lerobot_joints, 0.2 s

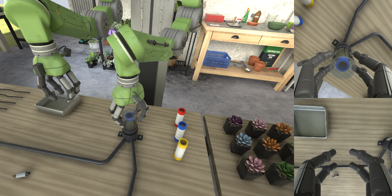R joints 2 -12 80 44 120 147 29, 512 -210 165, 0 0 -100, 0 100 0, 30, tips 18 -23 147, 18 23 146, -18 23 146, -18 -23 146. L joints -22 2 55 51 127 139 -82, 516 22 107, 0 0 -100, 63 -77 0, 46, tips 19 31 146, 18 -31 146, -18 -31 146, -18 30 146. Torso joints 742. Base. Camera 842 121 477, -77 -10 -63, -17 98 5
{"right_j1.pos": 1.7, "right_j2.pos": -12.3, "right_j3.pos": 80.4, "right_j4.pos": 44.2, "right_j5.pos": 120.5, "right_j6.pos": 147.2, "right_j7.pos": 28.8, "right_grip.pos": 24, "right_thumb_x.pos": 18.4, "right_thumb_y.pos": -23.0, "right_thumb_z.pos": 146.8, "right_index_x.pos": 18.4, "right_index_y.pos": 22.7, "right_index_z.pos": 146.4, "right_middle_x.pos": -18.4, "right_middle_y.pos": 22.7, "right_middle_z.pos": 146.4, "right_ring_x.pos": -18.4, "right_ring_y.pos": -22.7, "right_ring_z.pos": 146.4, "left_j1.pos": -22.0, "left_j2.pos": 2.2, "left_j3.pos": 54.5, "left_j4.pos": 51.5, "left_j5.pos": 127.0, "left_j6.pos": 138.8, "left_j7.pos": -81.7, "left_grip.pos": 36, "left_thumb_x.pos": 18.8, "left_thumb_y.pos": 30.8, "left_thumb_z.pos": 145.9, "left_index_x.pos": 18.4, "left_index_y.pos": -30.9, "left_index_z.pos": 146.2, "left_middle_x.pos": -18.4, "left_middle_y.pos": -30.8, "left_middle_z.pos": 146.4, "left_ring_x.pos": -18.4, "left_ring_y.pos": 30.3, "left_ring_z.pos": 146.4, "t1.pos": 742.4, "forward.pos": 0.0, "left.pos": 0.0, "turn_left.pos": 0.0}

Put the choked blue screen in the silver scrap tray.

{"right_j1.pos": 1.7, "right_j2.pos": -12.3, "right_j3.pos": 80.4, "right_j4.pos": 44.2, "right_j5.pos": 120.5, "right_j6.pos": 147.2, "right_j7.pos": 28.8, "right_grip.pos": 24, "right_thumb_x.pos": 18.4, "right_thumb_y.pos": -23.3, "right_thumb_z.pos": 146.8, "right_index_x.pos": 18.4, "right_index_y.pos": 23.1, "right_index_z.pos": 146.5, "right_middle_x.pos": -18.4, "right_middle_y.pos": 23.1, "right_middle_z.pos": 146.5, "right_ring_x.pos": -18.4, "right_ring_y.pos": -23.1, "right_ring_z.pos": 146.5, "left_j1.pos": -22.1, "left_j2.pos": 0.6, "left_j3.pos": 59.3, "left_j4.pos": 46.7, "left_j5.pos": 128.9, "left_j6.pos": 135.8, "left_j7.pos": -109.0, "left_grip.pos": 36, "left_thumb_x.pos": 18.8, "left_thumb_y.pos": 30.5, "left_thumb_z.pos": 145.9, "left_index_x.pos": 18.4, "left_index_y.pos": -30.7, "left_index_z.pos": 146.2, "left_middle_x.pos": -18.4, "left_middle_y.pos": -30.5, "left_middle_z.pos": 146.4, "left_ring_x.pos": -18.4, "left_ring_y.pos": 30.1, "left_ring_z.pos": 146.4, "t1.pos": 742.4, "forward.pos": 0.0, "left.pos": 0.1, "turn_left.pos": 0.0}
